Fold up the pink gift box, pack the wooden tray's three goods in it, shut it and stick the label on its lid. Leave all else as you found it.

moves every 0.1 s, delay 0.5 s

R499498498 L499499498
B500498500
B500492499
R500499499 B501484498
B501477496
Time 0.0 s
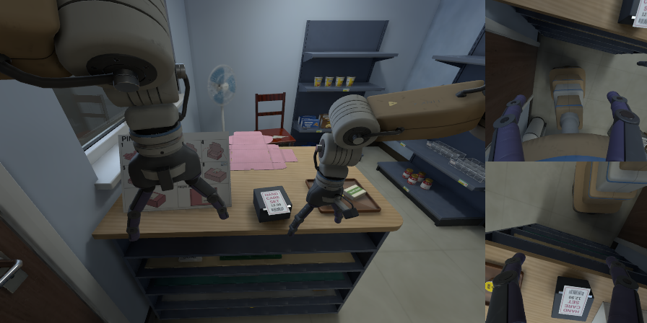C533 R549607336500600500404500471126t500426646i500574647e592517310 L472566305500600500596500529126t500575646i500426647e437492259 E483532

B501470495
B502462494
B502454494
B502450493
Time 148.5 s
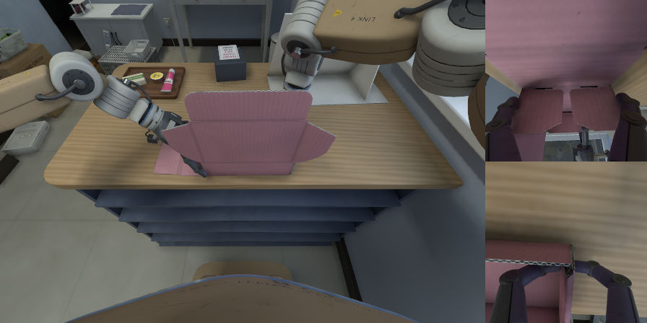C555 R530606348497600500600503499011t500487629i500515629e559521302 L474605335568573500500500600126t500585640i500417641e391548293 E500554

Lt500497502i500508504
R499497497
R499497497500500502500 Li500507503
Lt500497501i500506502
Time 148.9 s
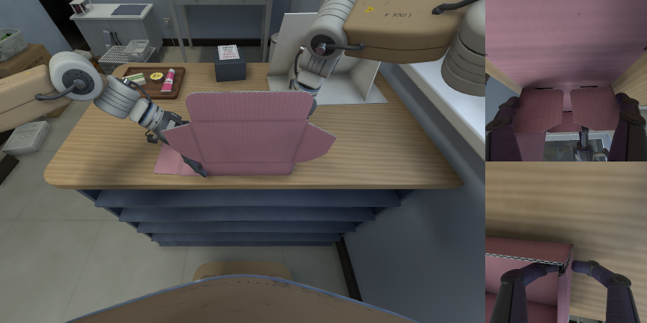C555 R530606348483599500599517499010t500488630i500514629e569521302 L474605335568573500500499600126t500584640i500418642e391548293 E500554

Lt500498501i500505502
R499498498501500500500t500515487i500479490 Li500504502
R501499496504500496500t500513489i500483493 Lt500496502i500509504
R503501495508501492500t500511490i500486495 Lt500493503i500515506
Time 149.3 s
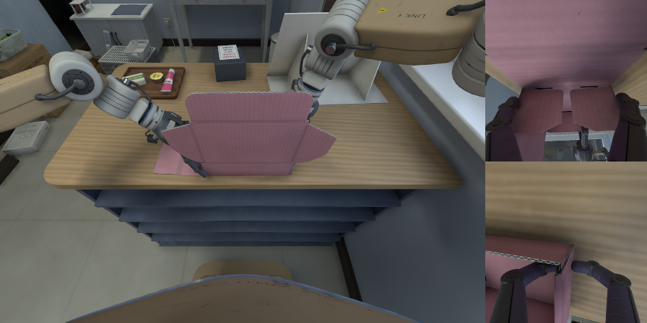C555 R530606348479598501598521499010t500487630i500514629e574522302 L474605335568573500500499600126t500585640i500417642e391548293 E500554

R503502495511501490500t500510491i500488496 Lt500491504i500518507
R502503497514501490500t500508493i500489497 Lt500492504
R500503498515501491500i500489497 Lt500492504
R499504498516502492500t500506495i500490496 Lt500490505i500513505
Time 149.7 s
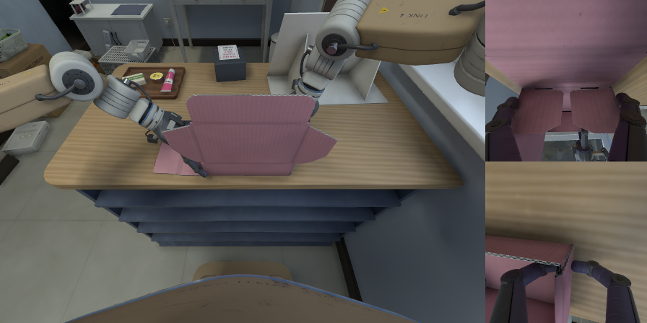C555 R530606348480598502598520499010t500487630i500514629e574521302 L474605335568573500500499600126t500585640i500416641e391548293 E500554

R500505498516501495500t500505496i500490496 Lt500490505i500511505
R500506498517500498500t500504498 Lt500493504i500507504
R500506498518500500500t500503499 Lt500496502i500505503
R500506498518500500500 Lt500498501i500504502
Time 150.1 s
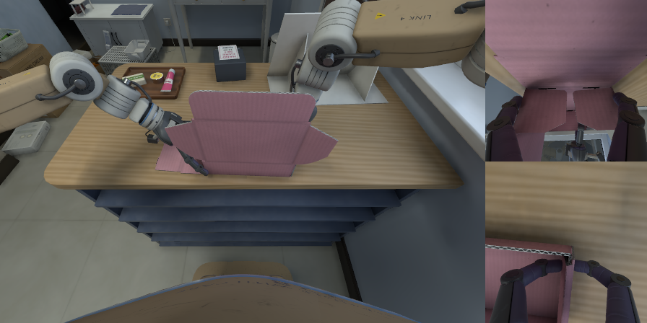C555 R531607348495598519600506499010t500488628i500515631e574519302 L474605336568573500500500600126t500581642i500424644e391548294 E500554

R500507499518499500500
R500507498516499500500t500503500 Lt500499500i500503501
R499509498510500500500
R499512498504500500500 Li500502501
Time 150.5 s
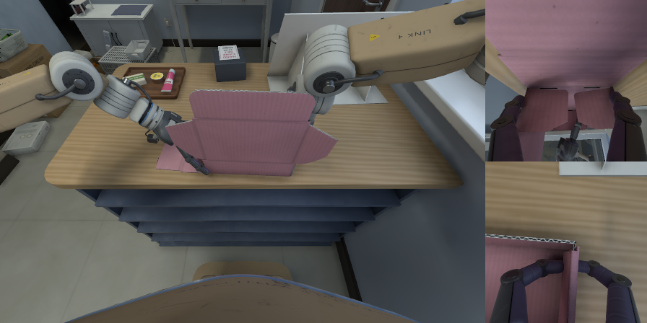C555 R531608349501590543600500498009t500489626i500516630e574518302 L474605336568573501499500600126t500577645i500425646e391548294 E500554

R499514498t500502500i500489495
R499516498 L502499499
hold
R500514499 Lt500498501i500502501
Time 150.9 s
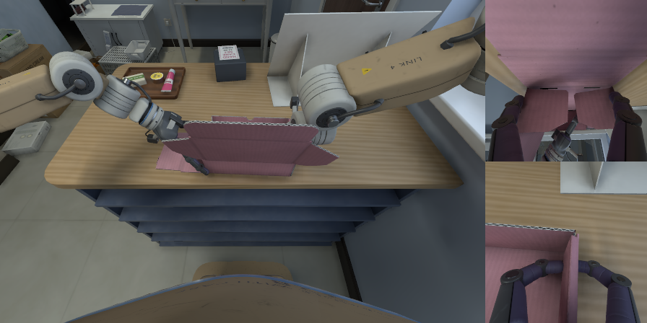C555 R531609349501577563600500498010t500489627i500515630e574521303 L474605336568573501499500600126t500577645i500424646e391548294 E500554

hold
hold
R500509499505501501500i500490495
R501505499505503501500
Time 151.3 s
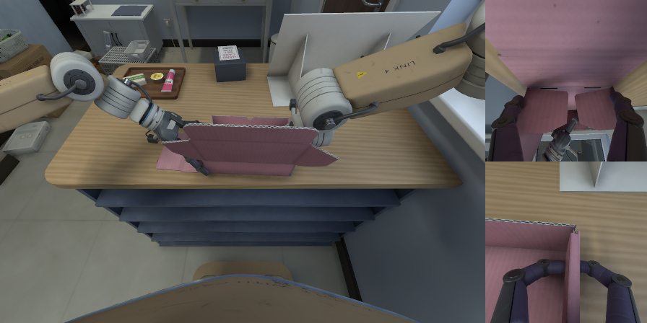C555 R531610349502579562600499498007t500492627i500515630e573522304 L474606336568573501499499600126t500578644i500424645e391548294 E500554

R502501499t500499501i500491496
R502499499
R503499499505500500500t500501500i500491496
Rt500502499
R502505498t500503499
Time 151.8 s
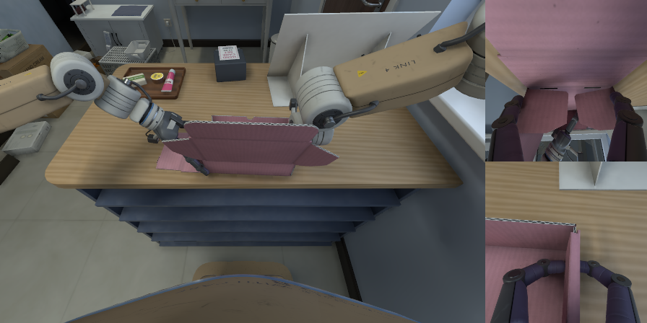C555 R531610349502580561600500497007t500491627i500515630e573522303 L474605336568573501499499600126t500578644i500423645e391548294 E500554

R502509499
R502512498
R502514498i500491496
R502515499
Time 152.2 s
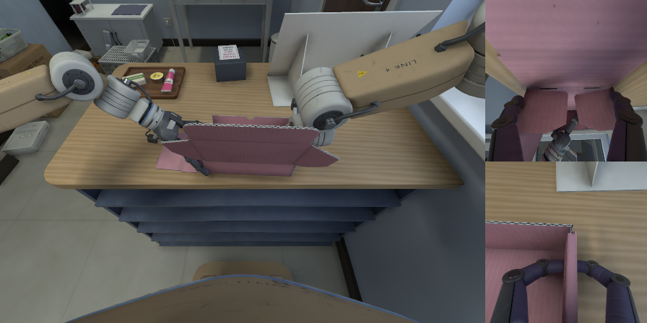C555 R532610349503578562600500494007t500490628i500513630e572522303 L474605336568573501499499600126t500578644i500423645e391548294 E500554

R502515499
Lt500498501
hold
hold
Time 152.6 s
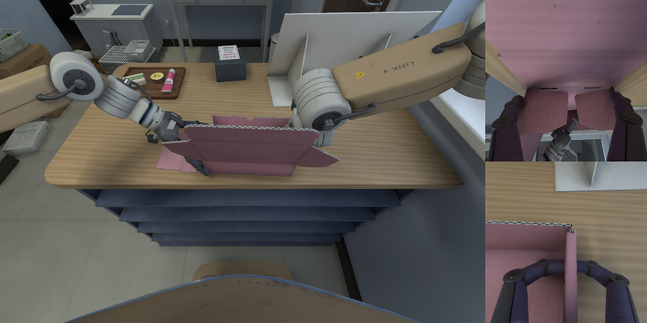C555 R532610349504578562600500494005t500491628i500513630e572522303 L474605336568573501499500600126t500578644i500423645e391548294 E500554

L500500504499504501500t500500499i500500499
L498500509499507501500t500507496i500492496
L501498507500506500500t500515490i500485490
L505496503t500517489i500485490
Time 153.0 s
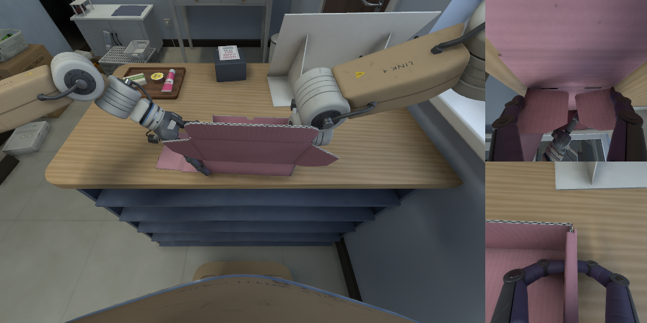C555 R532611349504579561600500494005t500491628i500513630e573523304 L474606336568573501499500600126t500578644i500424646e391548295 E500554

L508497499t500511491i500488491
L513498498t500505496i500494495
L514499499t500501499
L512499499
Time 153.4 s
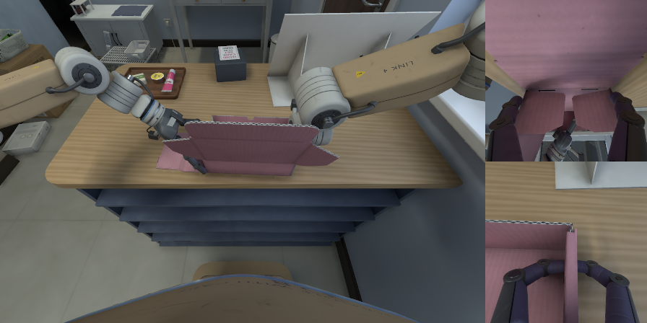C555 R532611349504580561600500494005t500491628i500513630e573523304 L474606339568573496505501600126t500581642i500419643e394547297 E500554

L508499499
hold
L503498499500500500500
Li500499500
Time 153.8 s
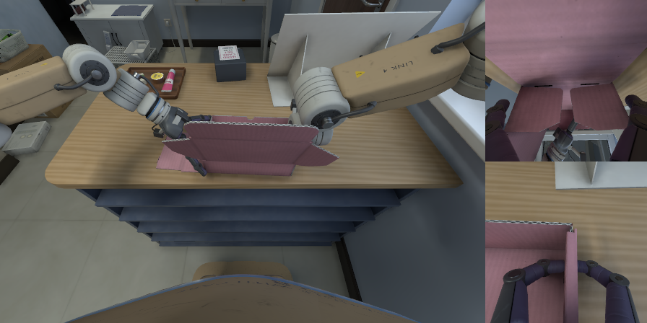C555 R532611349504579561600500494005t500491628i500513630e573523304 L478605338568573495507500600126t500595632i500406634e397546298 E500554

Lt500496503i500504503
L502498500t500494504i500509505
L501498500i500510506
L501497499
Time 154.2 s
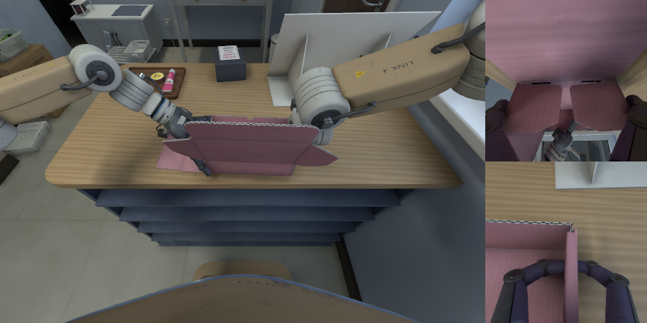C555 R532611349504580561600500494005t500491628i500513630e573523304 L480605338568573495506501600126t500595632i500406634e399546299 E500554

L501497499t500497502
L500497500
hold
L500497500i500505503
hold
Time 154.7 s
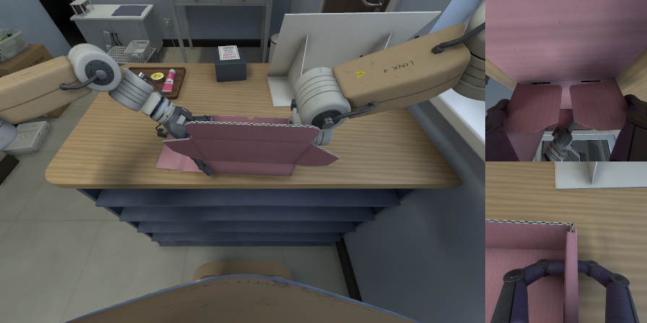C555 R532611349504579561600500494005t500491628i500513630e573523304 L479605338568573495506501600126t500593634i500408635e399546299 E500554

Lt500496502i500506503
hold
Lt500497502
hold
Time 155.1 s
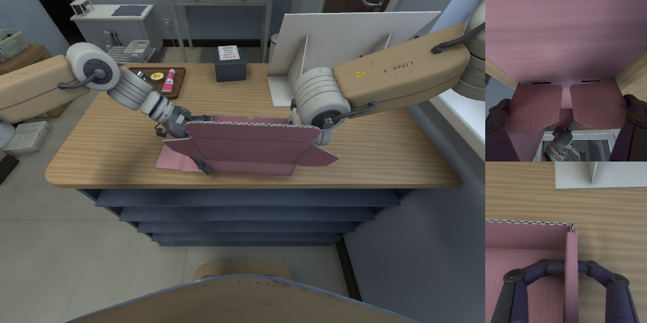C555 R532611349504579561600500494005t500491628i500513630e573523304 L479604338568573495506501600126t500592634i500410636e398546299 E500554

hold
Lt500499501i500503502
R502514499 Lt500499500i500500501
Lt500501498i500498499
hold
hold
Lt500500501
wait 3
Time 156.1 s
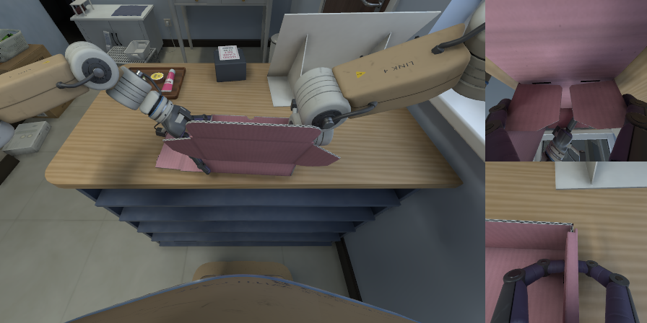C555 R532611349504579561600500494005t500491628i500513630e573523304 L479604338568573495506500600126t500590635i500409636e398546299 E500554

hold
hold
Li500501501
L501499500
Li500502501
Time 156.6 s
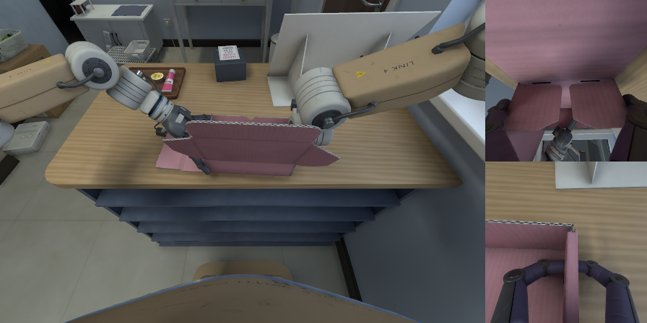C555 R532611349503579561600500494005t500491628i500513630e573523304 L479604338568573495506500600126t500591635i500409635e398546299 E500554

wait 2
Lt500492506i500501500
Lt500498501i500507504
Lt500494503i500516508
L502500499t500497501
Lt500495503i500515508
Lt500495503i500515507
Lt500494503i500516507
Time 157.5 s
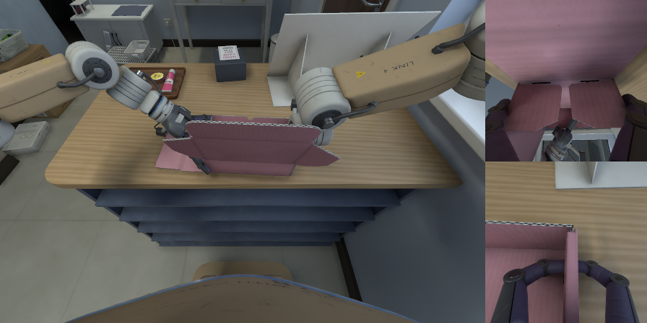C555 R532611349503579561600500494005t500491628i500513630e573523304 L479604338568573495506500600126t500589636i500409635e398546299 E500554

L503500501t500493504i500518508
Lt500493504i500519508
L503500500t500492504i500520509
hold
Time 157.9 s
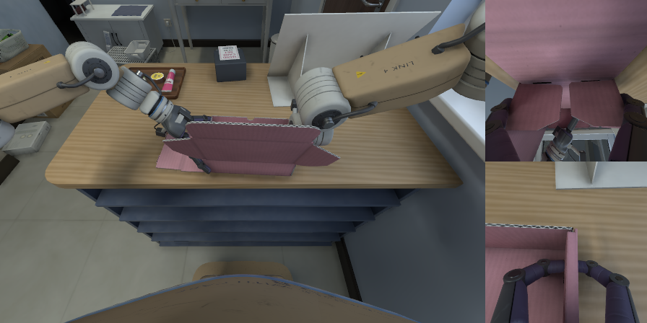C555 R532611349504579561600500494005t500491628i500513630e573523304 L479604338568573495507501600126t500586637i500413637e398546299 E500554

L504500500
hold
L504501500i500520508
hold
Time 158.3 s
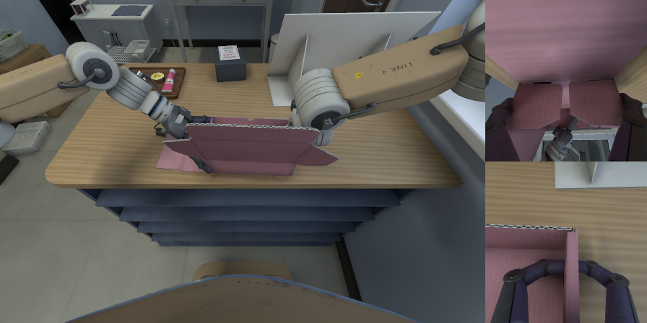C555 R533611349504579561600500494005t500491628i500513630e573523304 L479604338568573495507501600126t500584639i500415638e399546299 E500554

hold
L501499499
hold
hold
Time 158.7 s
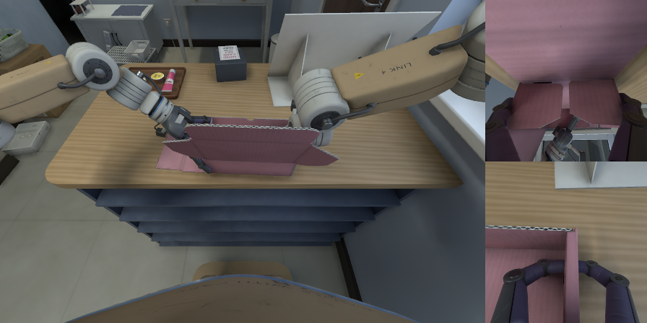C555 R533611349504579561600500494005t500491628i500513630e573523304 L479605338568573495507501600126t500584639i500415639e399546299 E500554

hold
L501499499500500500500
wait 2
Lt500492504i500516507
Ri500492497
R502510499502499500500t500501500i500496499 L502499500t500496502i500507504
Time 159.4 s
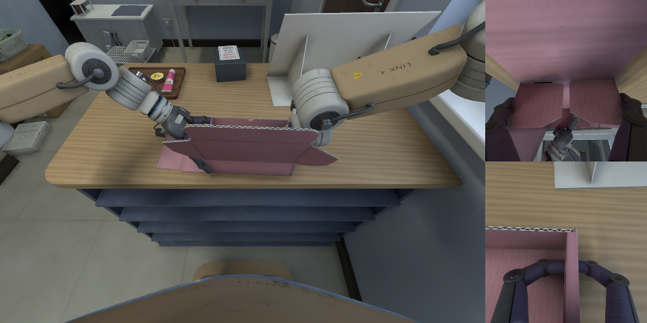C555 R532611349504579561600500493005t500491628i500513630e572523304 L478604338568573495507501600126t500584639i500417639e398546299 E500554

R503505499497499501500t500499500i500499500 L504500501t500500499i500500499
R503500500493499501500t500497500i500502500 L504500501501499500500t500503498i500498498
R503495500491499501500t500495500i500504500 L504499500t500505496i500497498
R501493499489500501500t500487502i500512500 L502497499t500509494i500493497
R499495498486500501500t500478502i500522501 L501496498t500508495i500490495
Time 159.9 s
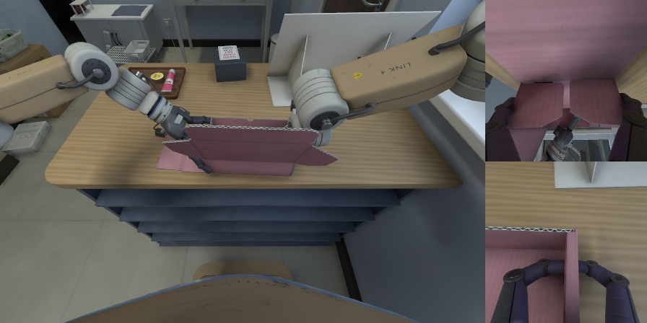C555 R532611349504580560600499493005t500491628i500513630e572523304 L478604338568573494507501600126t500584639i500417640e398546298 E500554

R498498499484500502500t500482502i500516500 L497493498t500506496
R497499499483500502500i500509500 L493490499t500504498
R497499499484499501500 L488486499500500502500
R497499499484499501500 L483481500500500504500
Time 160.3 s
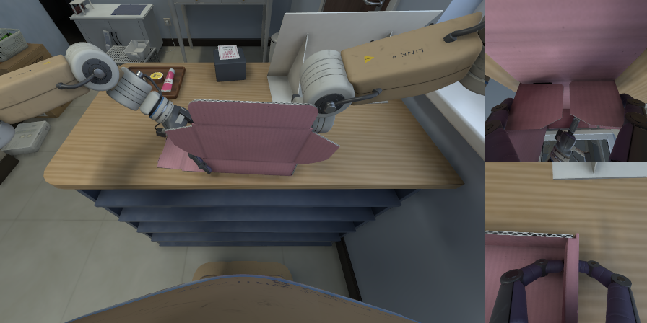C555 R533610348503587549600500494012t500487628i500516630e574521302 L479604338568573495506500600126t500588636i500413637e398546298 E500554

R498499499483500501500 L478475502500500507500
R498499499483501501500 L472470503500501511500
R497498499488500502500 L477474503500501510500
R497498498 L490487500
